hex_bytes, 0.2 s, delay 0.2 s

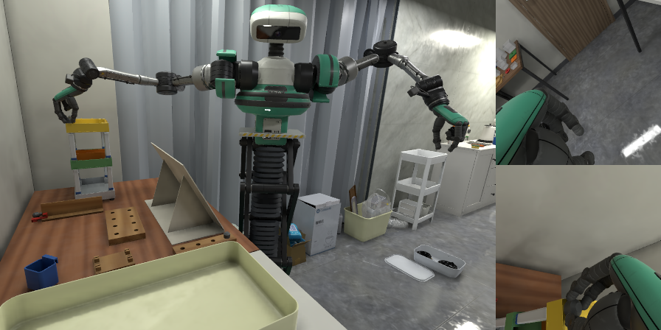R -697 120 1069, -3 98 18, -100 -2 -2, 11, tips 14 33 123, 24 59 125, 2 59 125, -10 43 56, -22 42 51. L 648 134 867, -1 100 0, -42 0 91, 11, tips 15 -28 124, 16 -65 125, 6 -43 74, -10 -41 66, -21 -39 60. Base. Camera 479, 1 25 97, 100 -4 0

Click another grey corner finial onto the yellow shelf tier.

80D7FE82A800800800FF97F480C7F68037FD8038027EC7F2800800800800800800800800800800800800E0B800800800800800800800800800800800800800800800800800800
